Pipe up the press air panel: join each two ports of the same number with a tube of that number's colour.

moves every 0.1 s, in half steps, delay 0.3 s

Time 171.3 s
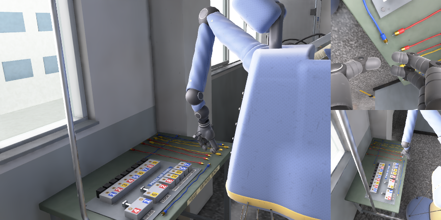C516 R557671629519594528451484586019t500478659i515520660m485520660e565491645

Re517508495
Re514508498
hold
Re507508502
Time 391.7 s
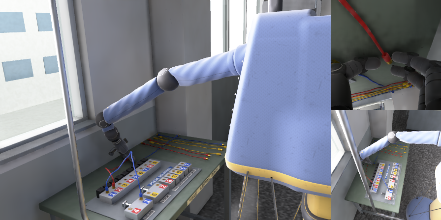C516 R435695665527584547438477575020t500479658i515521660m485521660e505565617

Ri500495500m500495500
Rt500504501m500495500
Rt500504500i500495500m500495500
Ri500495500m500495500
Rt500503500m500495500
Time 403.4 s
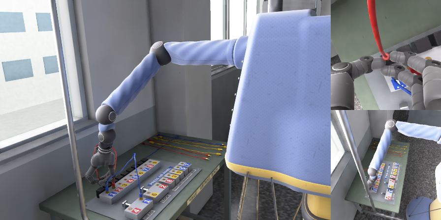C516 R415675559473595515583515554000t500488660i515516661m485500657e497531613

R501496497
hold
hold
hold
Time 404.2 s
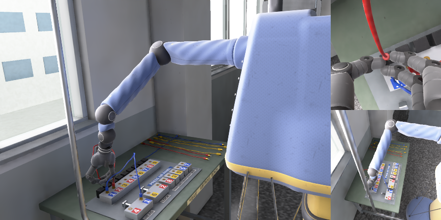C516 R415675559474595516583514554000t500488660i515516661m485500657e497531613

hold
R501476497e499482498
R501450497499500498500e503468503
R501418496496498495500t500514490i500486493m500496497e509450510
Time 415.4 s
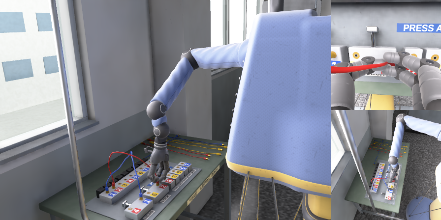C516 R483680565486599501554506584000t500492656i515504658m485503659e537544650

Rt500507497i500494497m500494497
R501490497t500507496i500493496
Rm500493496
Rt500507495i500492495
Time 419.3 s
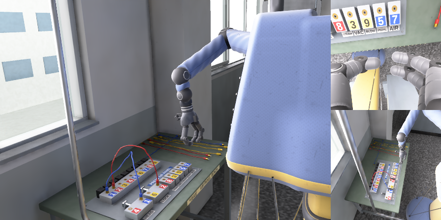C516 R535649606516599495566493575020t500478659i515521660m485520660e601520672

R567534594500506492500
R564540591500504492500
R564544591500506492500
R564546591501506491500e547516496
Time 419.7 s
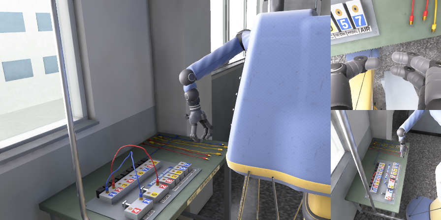C516 R550655629522597492570490571020t500478659i515521660m485520660e623525672

R563546589501504491500e528514496
R560550586499504490500e511518496
R549560571495502483500e462516506
R532572551489500472500
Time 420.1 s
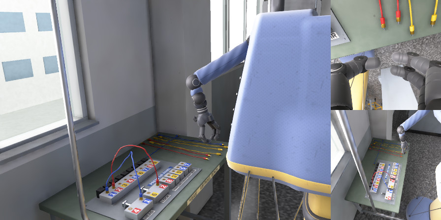C516 R564666649527596489572487568020t500478659i515521660m485520660e634529671

R513566529487500471500
R504552513491500478500
R504528505496498487500
R506508498
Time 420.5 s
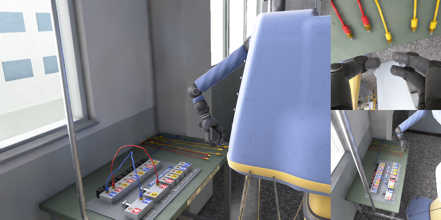C516 R574680663542589481571481568020t500478659i515521660m485520660e617534673

hold
R501496496
hold
hold
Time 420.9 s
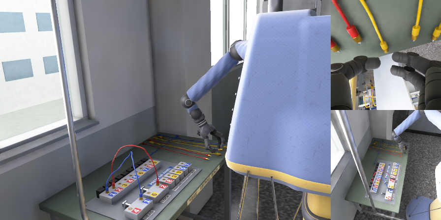C516 R575686665550584478569477569020t500478659i515521660m485520660e610537673

hold
R498496501
hold
hold
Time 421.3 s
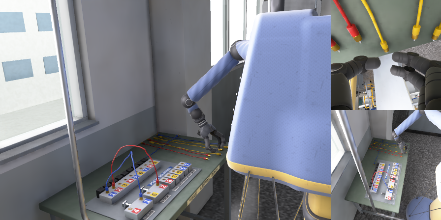C516 R575686665550584478569477569020t500478659i515521660m485520660e609537673

R501498497
R503512497
R504526499500498500500
R504528499
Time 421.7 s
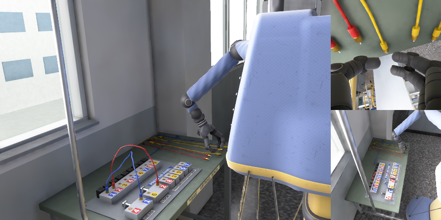C516 R574686665550584478569477569020t500478659i515521660m485520660e609537673

R504524499502498499500
R504520499
R501514497
hold
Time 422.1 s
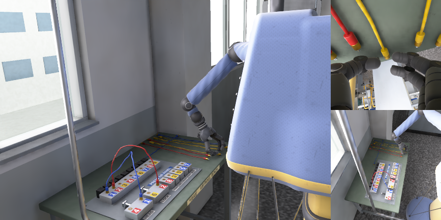C516 R575692665551584479568477570020t500478659i515521660m485520660e606540672

hold
hold
Rt500504500i500495500m500495500
hold
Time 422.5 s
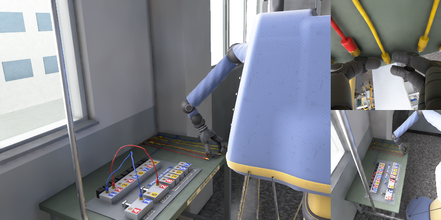C516 R575694665550584479568477570019t500479658i515521660m485520660e605541672

Ri500495500m500495500
Rt500503500i500495500m500495500
Rt500503500m500495500
Rt500503500i500496500m500495500
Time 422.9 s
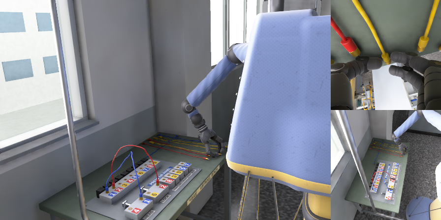C516 R575694665550584479568477570011t500482658i515517660m485516660e605541672

Rt500503500i500496501m500495500
Rt500504500i500496501m500495500
Rt500503498i500498499m500498498
Rt500511493i500490495m500492495
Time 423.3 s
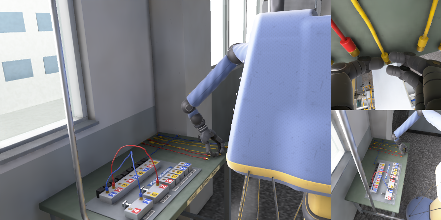C516 R575694665550584479568476570004t500485659i515515659m485510660e605541672

Rt500518486i500484490m500487490
R501500497t500520485i500481489m500487491
Rt500519487i500479489m500489494
hold
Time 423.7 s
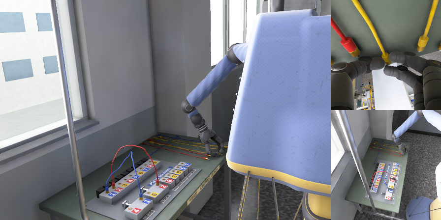C516 R575694665550584480568476570000t500489657i515515659m485502655e605541672

hold
Ri500478489
hold
Rt500509494i500488495m500495497
Rt500500499i500499500m500499500
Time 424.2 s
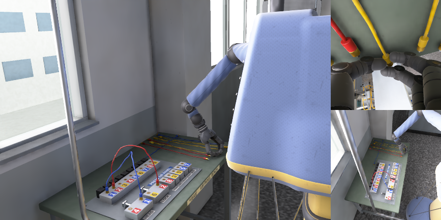C516 R575694665550584480568476570000t500490657i515515659m485500656e605541672

Rt500499500i500501500m500502500
Rt500498500i500503500m500503500
Rt500497500i500504501m500504500
Rt500492500i500509501m500513501
Rt500491501i500511502m500516503
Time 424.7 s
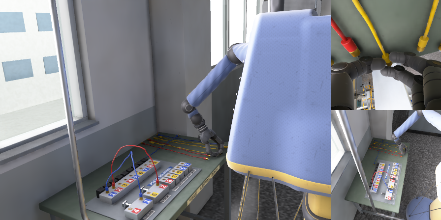C516 R575695665550584480568476570000t500488658i515516659m485501656e605541672

Ri500511501m500514503
Ri500508501m500508503
Rt500497501i500499500
Rt500497502i500494500m500502501
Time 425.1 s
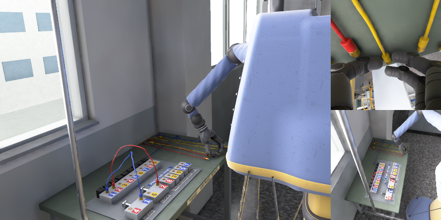C516 R575695665550584479568477570016t500481657i515524660m485514658e605541672

Rt500496502i500492500
hold
Rt500497502
Rt500497502
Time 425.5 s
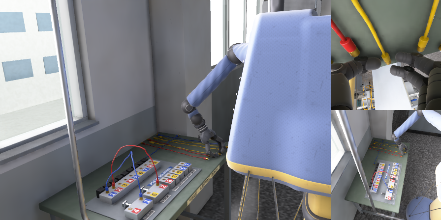C516 R575694665550584479568477570021t500479658i515525660m485520660e606541672

Rt500503501i500495500m500495500
Rt500504501
Ri500495500m500495500
Rt500504500i500495500m500495500
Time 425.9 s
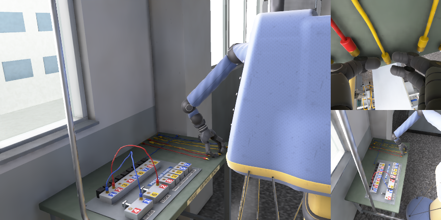C516 R575694665550584479568477570018t500479658i515520660m485519660e606541672

Rt500504500i500495500m500495500
Rm500495500
Rt500504500i500496501m500495500
Rt500504500i500496501m500495500
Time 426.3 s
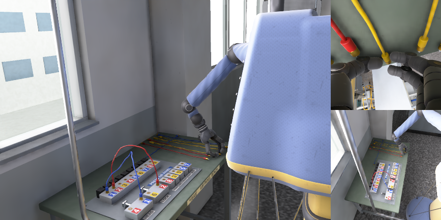C516 R575694665550584479568477570008t500484659i515516659m485513660e606541672

Rt500500499i500500501m500499500
Rt500507495i500493497m500495497
Rt500515489i500487493m500489493
Rt500521485i500481489m500484489
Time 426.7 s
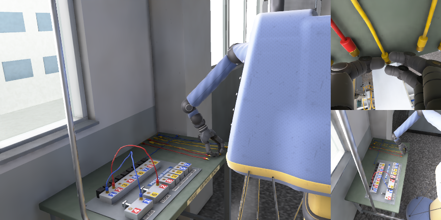C516 R575694665550584480568476570002t500487659i515515660m485508660e605541672

Ri500480489m500489493
Rt500519487i500478489m500489494
hold
hold
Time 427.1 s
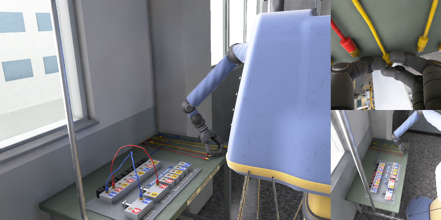C516 R575694665550584480568476570000t500490657i515515659m485501656e605541672

Rt500519487i500477488
hold
Rt500515490i500482491m500492494
Rt500505497i500493497m500497498
Rt500499500i500501500m500501500
R501500497t500498500i500502500m500502500
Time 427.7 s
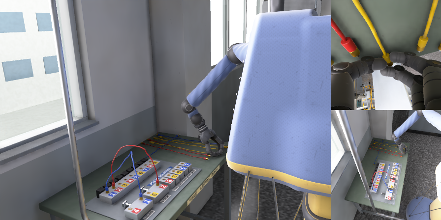C516 R575694665550584480568476570000t500490658i515515660m485500656e605541672

Rt500497499i500503500m500503499
Rt500496500i500504501m500504500
Rt500490501i500511501m500516502
Ri500512501m500516503
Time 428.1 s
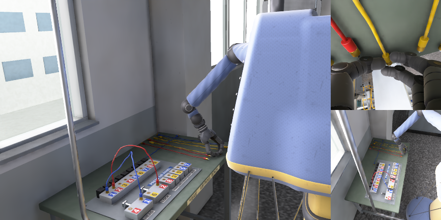C516 R575695665550584479568476570000t500488658i515517659m485502656e605541672

Ri500512502m500513503
Rt500496501i500502501m500507502
Rt500496501i500495500
Ri500491500
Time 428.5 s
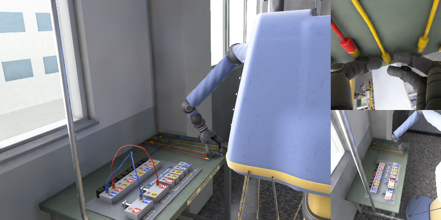C516 R575695665550584479568477570020t500480658i515528660m485517659e605541672

Rt500496502
Ri500496500
hold
hold
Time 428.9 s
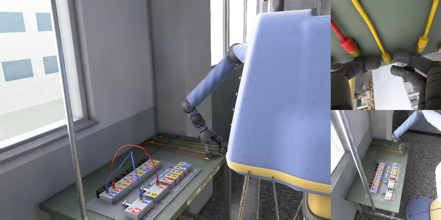C516 R575694665550584479568477570020t500478658i515522660m485520660e606541672

R499498498t500497502
R497498499
R497498499
R499500498t500498502
R499500498
hold
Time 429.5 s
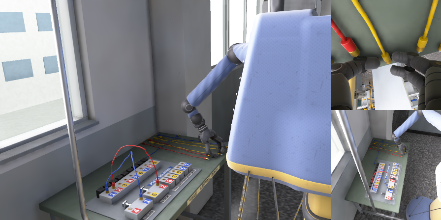C516 R575694665550584479568477570020t500478658i515520660m485520660e605541672

hold
Rt500504501i500495500m500495501
Rt500505500m500495500
Ri500495500m500495500
Rt500504500i500495500m500494500
Rt500503500i500495500m500495500
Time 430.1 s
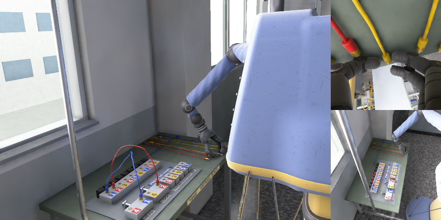C516 R574694665550584479568477570016t500480659i515518660m485518660e605541672

Rt500504500i500495500m500495500
Rt500504500i500495501m500495500
Rt500504500m500495500
Rt500503497i500497498m500497498
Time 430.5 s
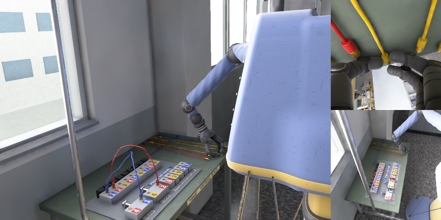C516 R575694666550584479568476570006t500484659i515515660m485512660e605541672

Rt500511491i500490494m500492494
Rt500518485i500483489m500487490
Rt500520485i500481489m500487491
Rt500519487i500479489m500490494
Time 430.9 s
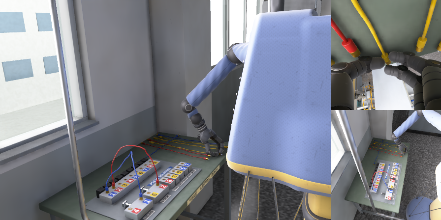C516 R575694666550584480568476570002t500486659i515515660m485507659e605541672

Rt500518488
Rt500518488
Ri500478489
hold
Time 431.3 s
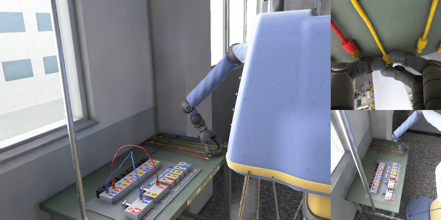C516 R575694666550584479568476570000t500490657i515515659m485500655e605541672

hold
R501484497501498502500t500516489i500481490m500492495
R497464499501500504500t500514491i500482491m500493496e517478501
R494434500505500511500t500512492i500484492m500496497
R486410502510500518500t500508495i500486494m500498499
R478394509515502522500m500499499
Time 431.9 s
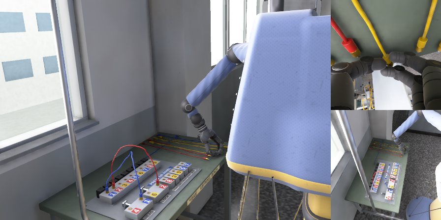C516 R574692666550585480567477570000t500490657i515515660m485500656e608539672

R464386518520502523500t500510494i500485493m500498498
R449388526524504524500t500511493i500485492m500496497
R439394532528504523500t500512492i500484491e558474490
R432396538532504523500e535472491
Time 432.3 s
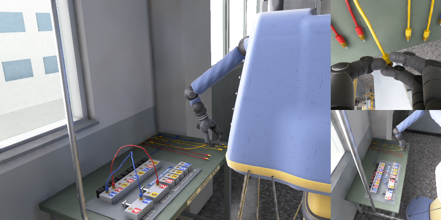C516 R570672668536592488571480567000t500489658i515514660m485501656e630529672

R430398538534502521500
R428396539536500520500
R429398541536500520500
R430400543533498517500t500511493
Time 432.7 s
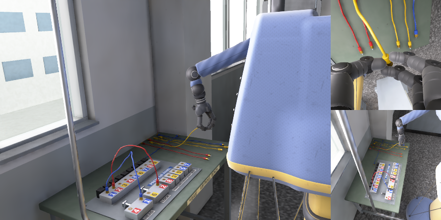C516 R556649677518598509577480561000t500489658i515514660m485501656e640523670

R425402542528496516500e484474501
R419406544521496514500e473468502
R419410548516496512500e465468502
R417416549511496509500e453466502
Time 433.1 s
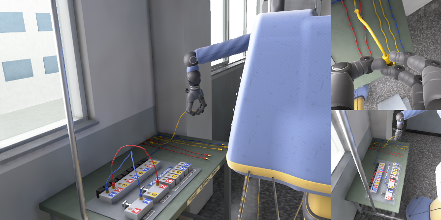C516 R540627687504594533579477557000t500489658i515514660m485501656e639518669

R414418552504496507500e448464501
R408422554495496504500t500508496i500487493m500499499
R406428556487496500500t500504498i500489495m500501501
R405436557482496497500t500503498i500491495m500502501
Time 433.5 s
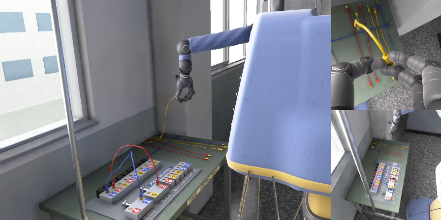C516 R521608699496591542579478557000t500489658i515514660m485501656e629509670

R405440557478496496500i500490495e382458491
R411446551477496494500i500490494e374442478
R422448545482496495500t500507496i500489493m500499499e372448473
R442458535486496496500t500508495i500487492m500498498e391466473
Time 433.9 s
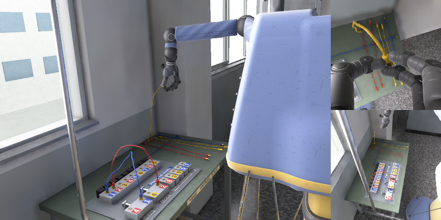C516 R499594712496595530577484561000t500488658i515514660m485502657e606499669

R463470522491498499500t500510494i500486492m500497498e420476477
R485482511t500509495e454488487
R498492501t500507496i500488493m500499500
hold
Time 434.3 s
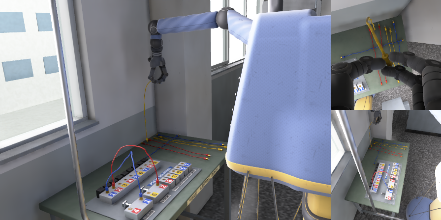C516 R483585721499599515575490565000t500488658i515514660m485501656e583489663

hold
hold
hold
R500496494
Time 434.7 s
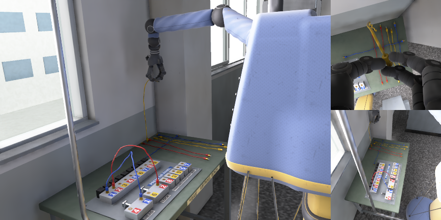C516 R482583722499599515575491565000t500488658i515514660m485501656e582488662

R502494493
hold
R503496495500498500500
hold
